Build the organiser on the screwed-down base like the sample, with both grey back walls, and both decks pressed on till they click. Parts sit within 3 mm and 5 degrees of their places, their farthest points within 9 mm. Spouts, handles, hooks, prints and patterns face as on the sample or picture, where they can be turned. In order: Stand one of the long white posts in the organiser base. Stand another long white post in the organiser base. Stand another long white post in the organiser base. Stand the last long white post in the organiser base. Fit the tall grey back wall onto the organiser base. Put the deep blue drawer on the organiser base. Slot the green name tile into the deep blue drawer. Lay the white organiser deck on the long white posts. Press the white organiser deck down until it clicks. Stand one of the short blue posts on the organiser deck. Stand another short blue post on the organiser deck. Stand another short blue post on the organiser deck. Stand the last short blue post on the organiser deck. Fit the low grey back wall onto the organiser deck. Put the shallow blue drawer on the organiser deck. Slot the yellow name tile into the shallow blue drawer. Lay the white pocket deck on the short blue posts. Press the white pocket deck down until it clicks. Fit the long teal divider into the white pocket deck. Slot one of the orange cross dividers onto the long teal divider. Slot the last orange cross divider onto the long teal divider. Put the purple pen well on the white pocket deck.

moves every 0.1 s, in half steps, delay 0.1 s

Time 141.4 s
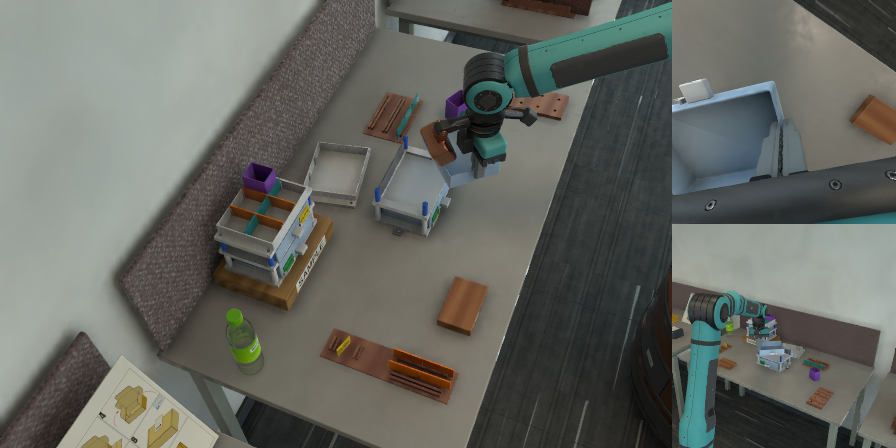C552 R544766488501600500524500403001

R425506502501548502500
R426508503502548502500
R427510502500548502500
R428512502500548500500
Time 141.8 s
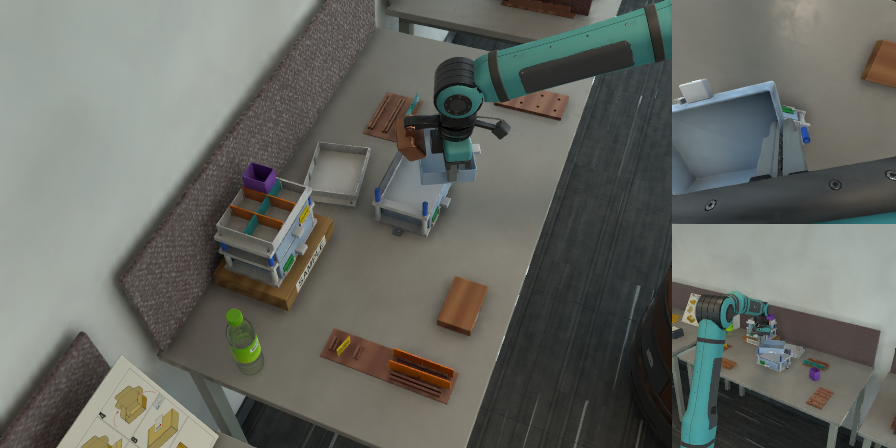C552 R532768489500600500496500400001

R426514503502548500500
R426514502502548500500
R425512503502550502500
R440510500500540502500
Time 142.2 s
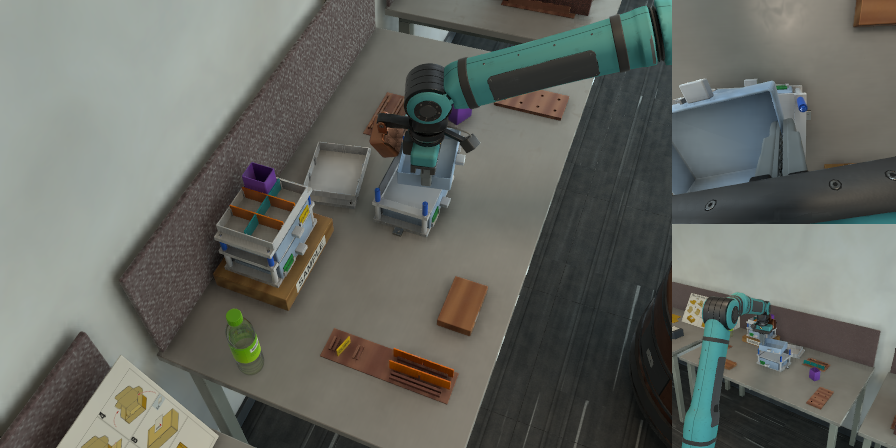C552 R519771489501600500468500405001

R463504502501526502500
hold
hold
hold
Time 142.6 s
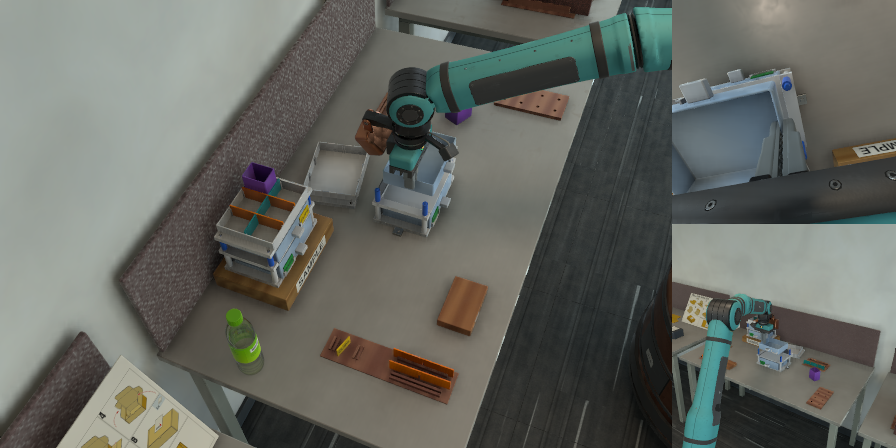C552 R514772489500600500458500409001

hold
R504502498
R504512498502498499500
R504544498
R502572499
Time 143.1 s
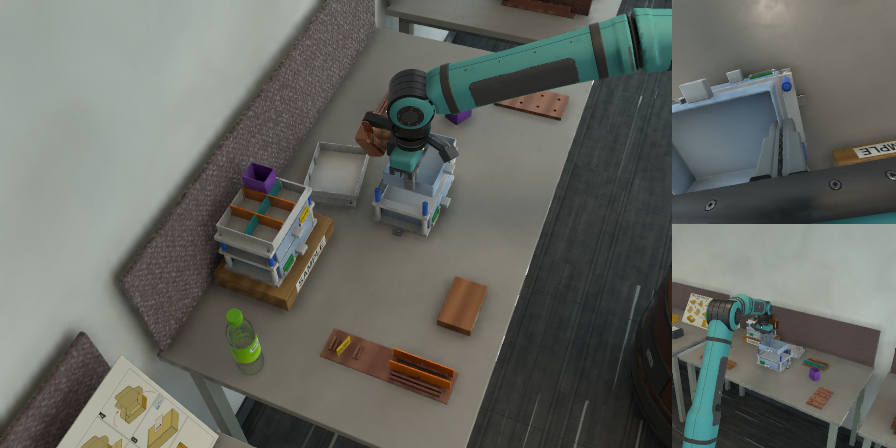C552 R514775489500600500458500409001

R502572499
R500550500
R499526503
R497512503
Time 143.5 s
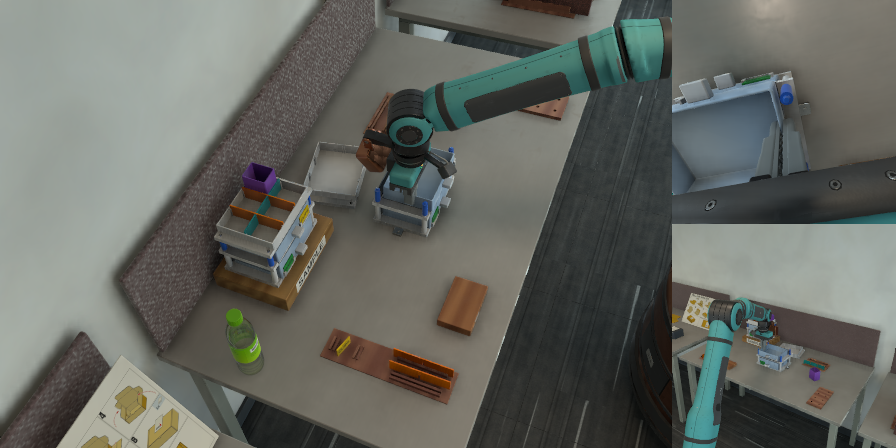C552 R514785489500600501459501409001

R497506503
hold
hold
R500500500500500500518
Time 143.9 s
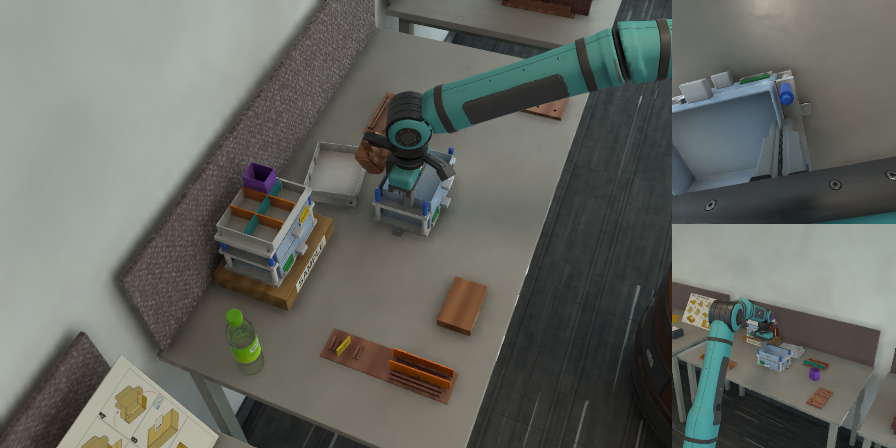C552 R513786489500600501459501409001

hold
hold
hold
R504488498
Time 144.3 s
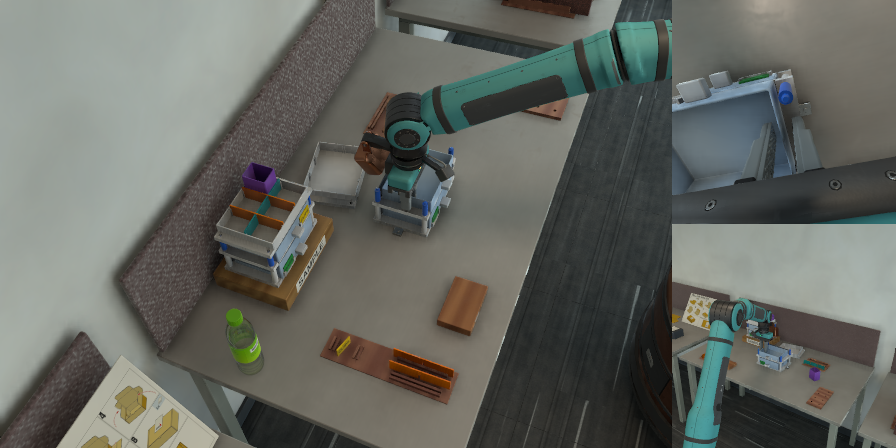C552 R513786489500600500459501409019

R500450496
R495410485
R480404452501504502500
R463430414501510502500
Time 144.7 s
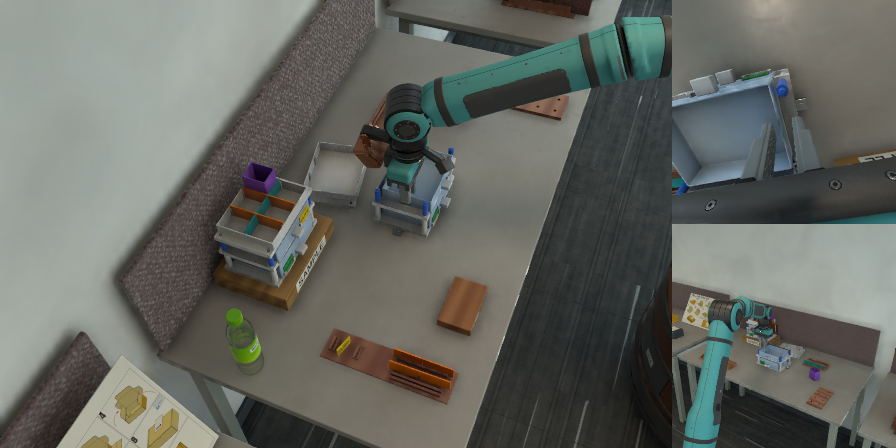C552 R512776487500600501458501409019

R448470383501512502500
R442496370501514502528
R442512368501514502500
R443520367501514502500
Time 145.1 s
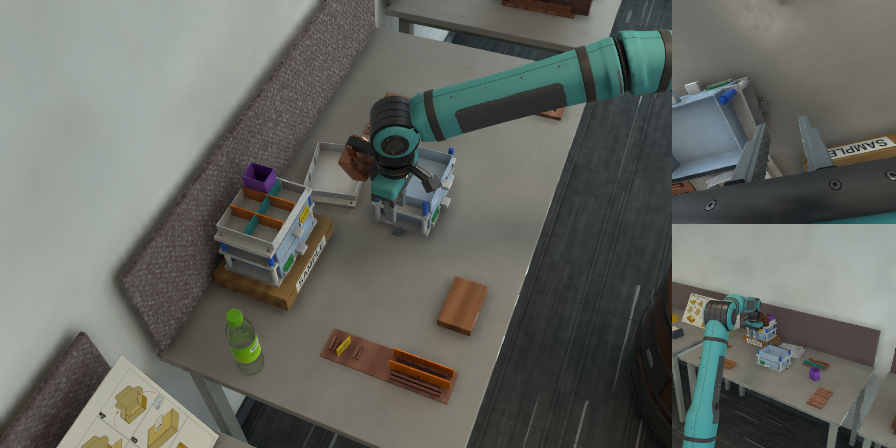C552 R503773467499600501451501413047

R442530367500514504500
R441534368500512504500
R443536368500512504500
R445540369501512502500
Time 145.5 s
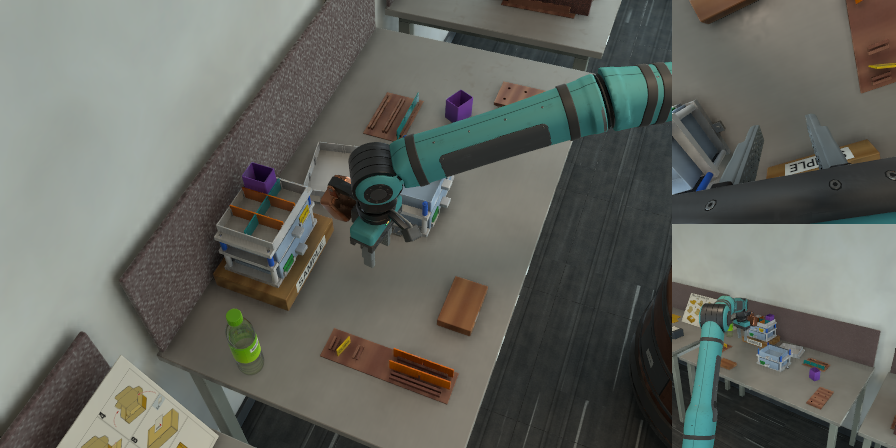C552 R493779445498600502445501416047

R445544371501514502500
R443548372499514503500
R443550373501514504500
R449550380501512504500
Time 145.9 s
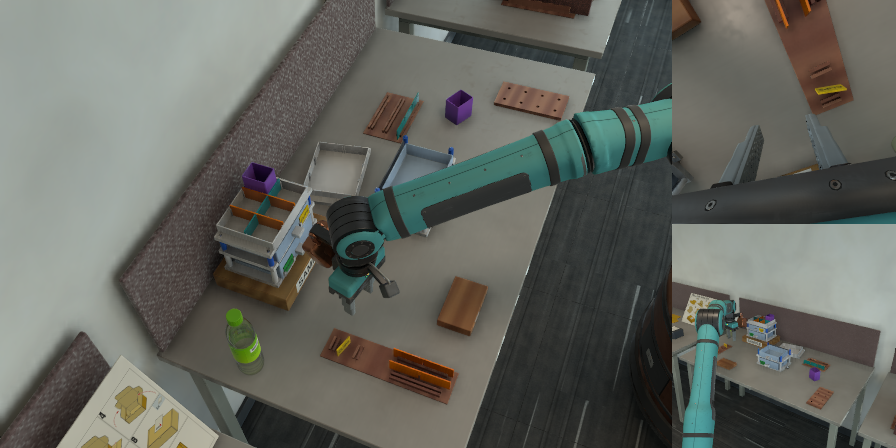C552 R483787424497600503439501421047

R465536413
hold
hold
hold
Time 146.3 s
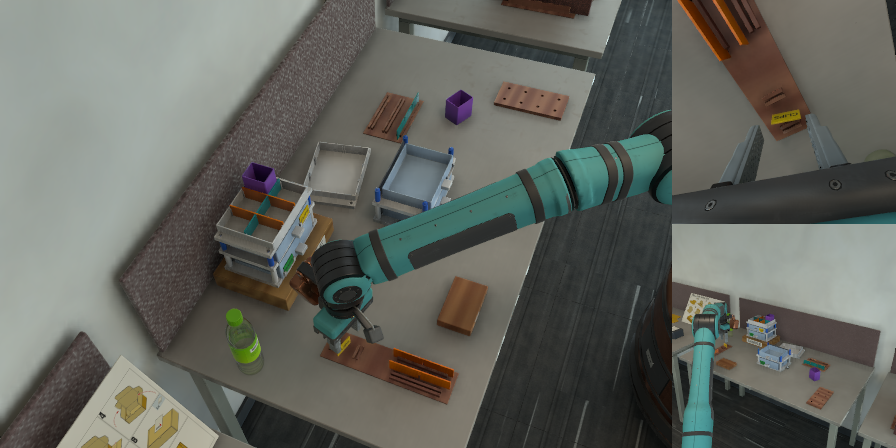C552 R479792413496600504436501423047

hold
hold
R503516500500502500500
R504536499
R503546497
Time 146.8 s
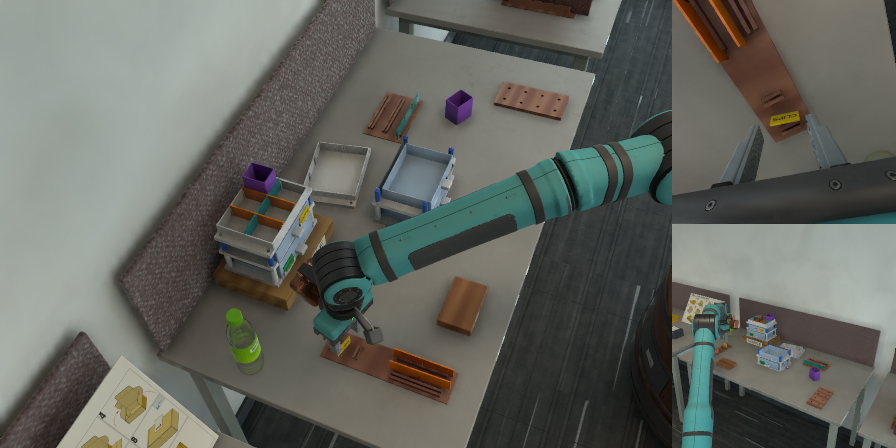C552 R479794413496600504436500424047

R502540499
R503524500
R503512500498500501500
R503504500
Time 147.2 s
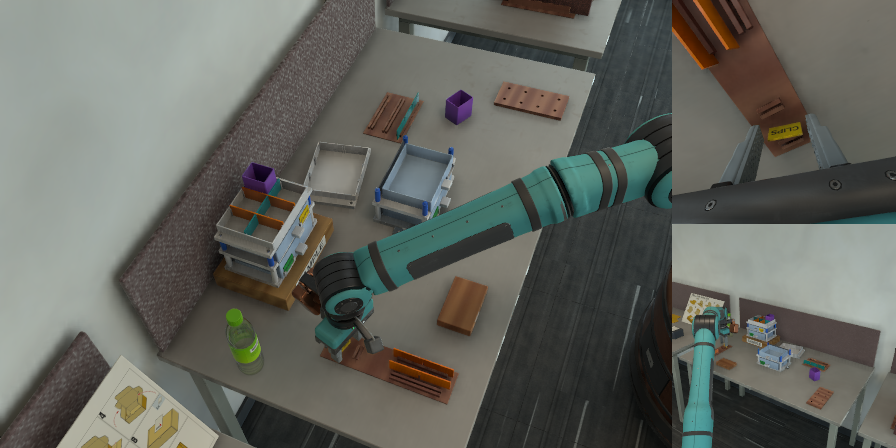C552 R479800413496600504435500424047

hold
hold
R501496502500500500486
hold
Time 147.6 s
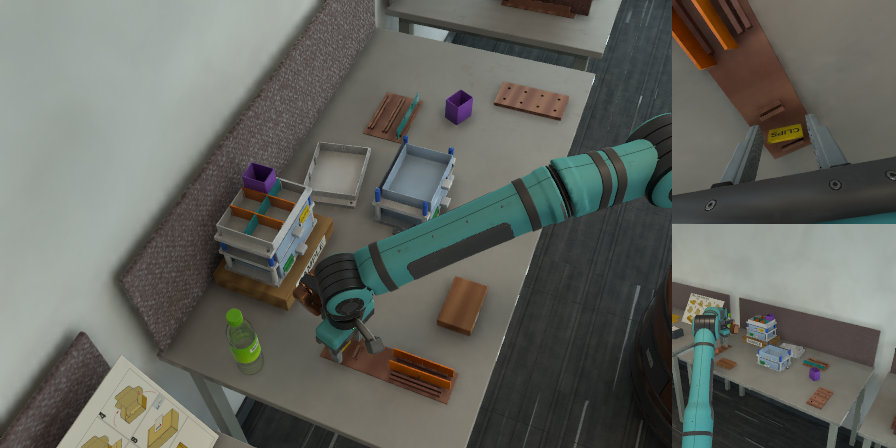C552 R479801413496600503435500424045

hold
hold
R502492499
R502470499
R504442502
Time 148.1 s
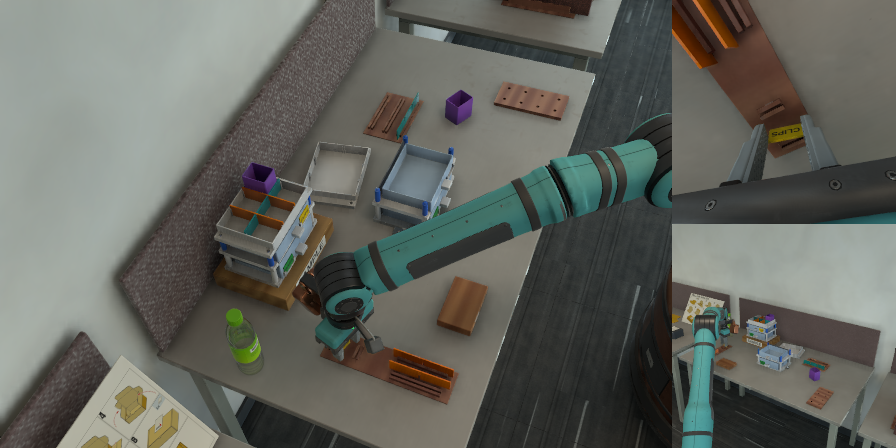C552 R479800413496600503435500424037

R515412521500498500500
R531398545
R550404573500494500500
R562420591500492500500
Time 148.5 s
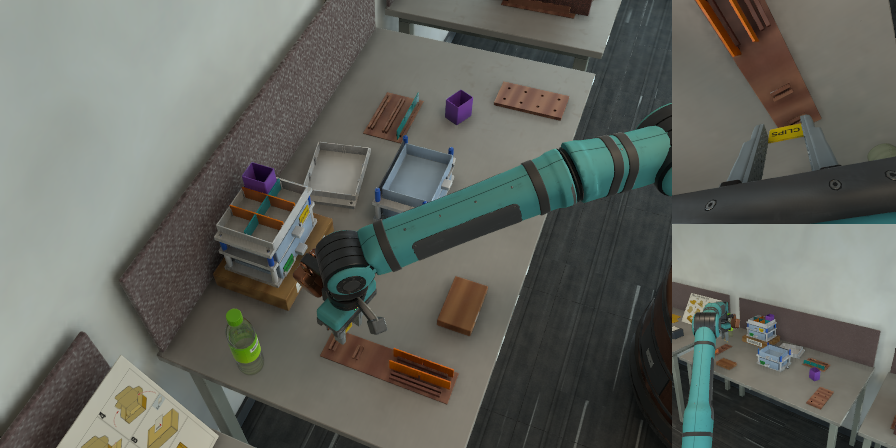C552 R482786419496600503436500423037

R570432605500492500500
R573440611500492500500
R576442614500490500500
R576446613502490499500
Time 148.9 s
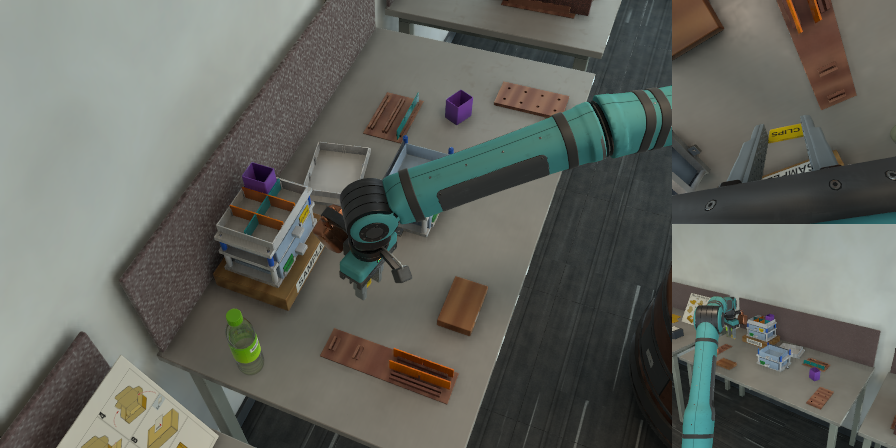C552 R494775436496600502440499420037

R577448615502490499500
R577450615502492499500
R576452618500492500500
R578456616500490500500
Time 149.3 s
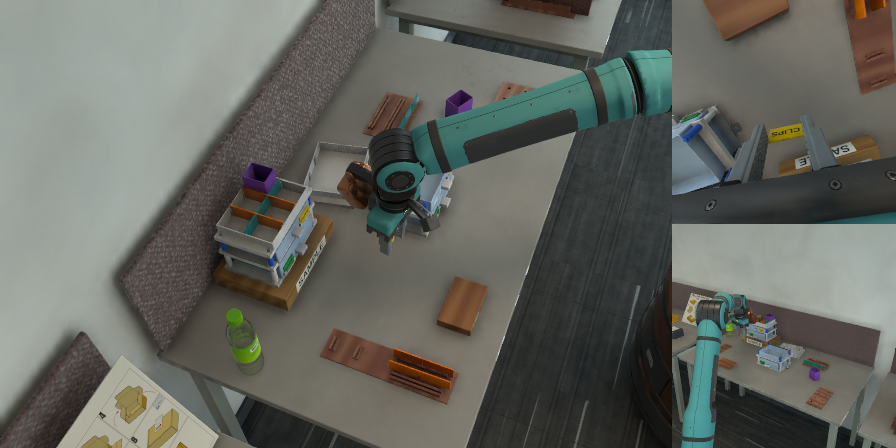C552 R506768455496600503445500417037

R578462619500490500500
R578468619502490499500
R579480621502490499500
R581494619502490499500
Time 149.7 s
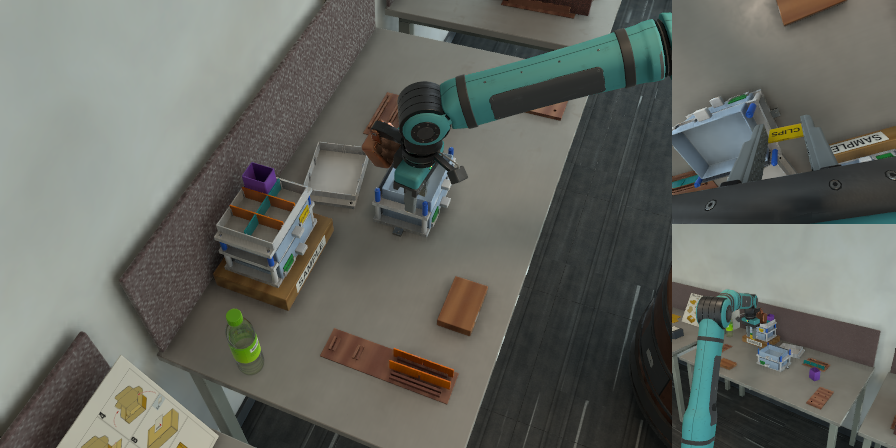C552 R518763475496600502450500414037

R582504621500490500500
R580514620500490500500
R580522620501490502500
R575534614503492501500
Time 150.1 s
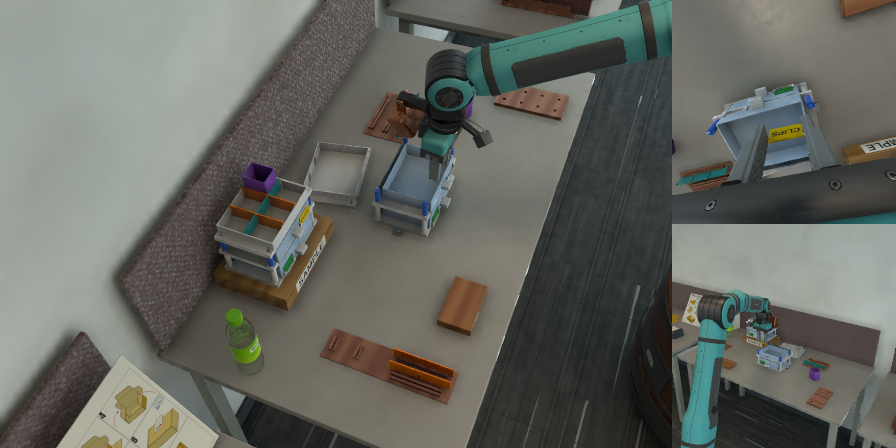C552 R531765495495600502455499411037

R561560592502492499500
R544582565
R526570534
R514540515
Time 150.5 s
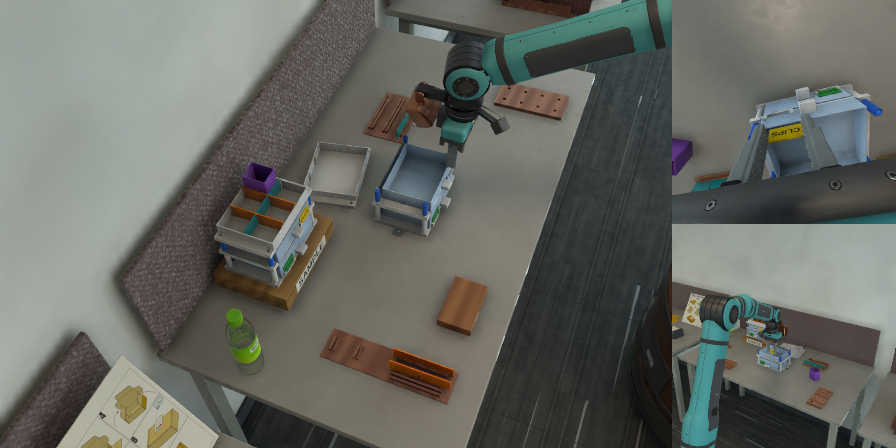C552 R539776508496600502458500409037

R506510504501500502500
hold
hold
hold
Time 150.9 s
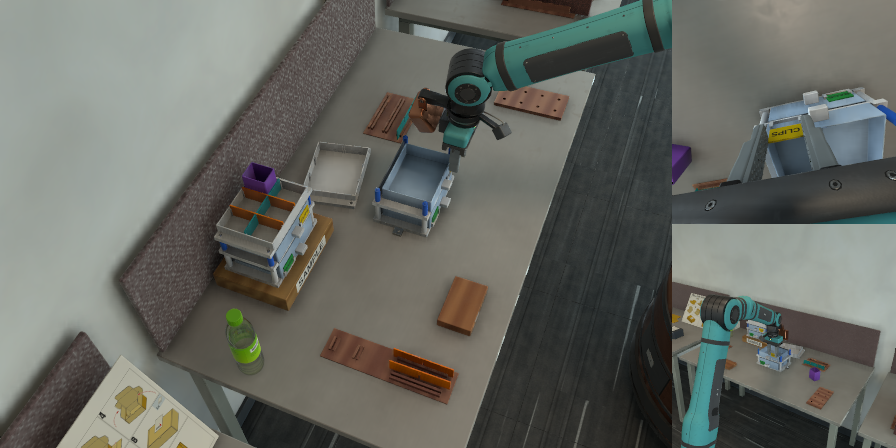C552 R540778508495600502458500409037

R497502504
R492508506498498501500
R492514506490500511500
R496516502482500522500
R500512500483500521500
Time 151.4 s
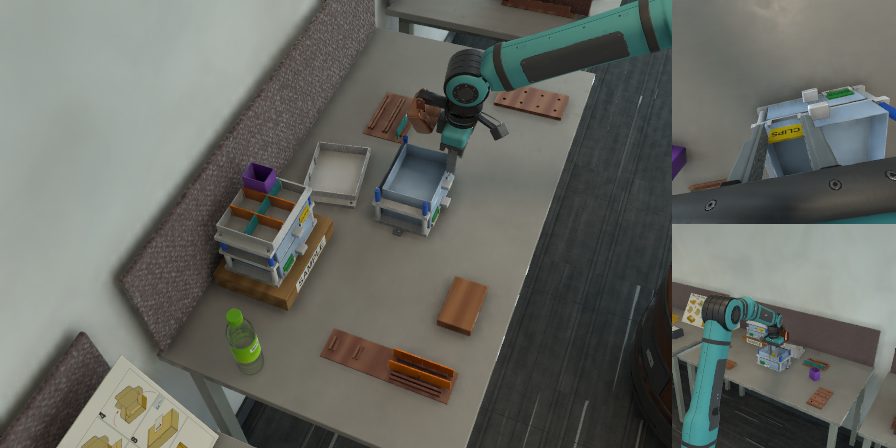C552 R538780509491600498458494409037

R503508501489500514500
R502506504
R503504505501500502500
R504504505513500494500
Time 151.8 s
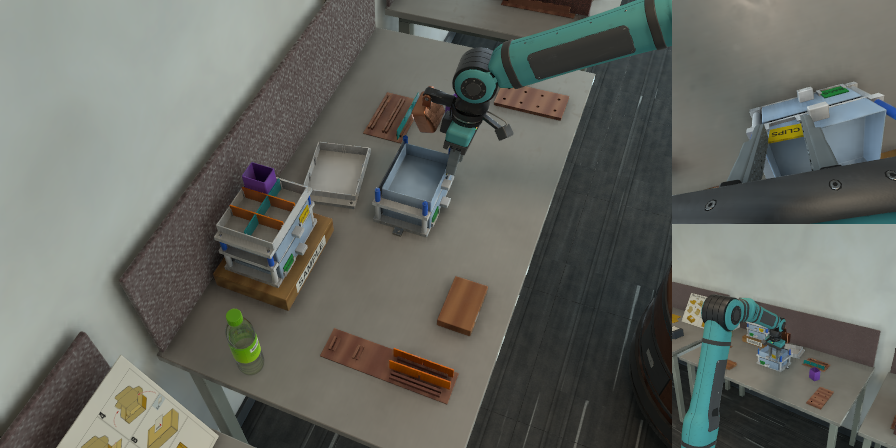C552 R539782509485599493459488410037

R503506501523500489500
R500512496522500490500
R499514494
R500510496506500499500
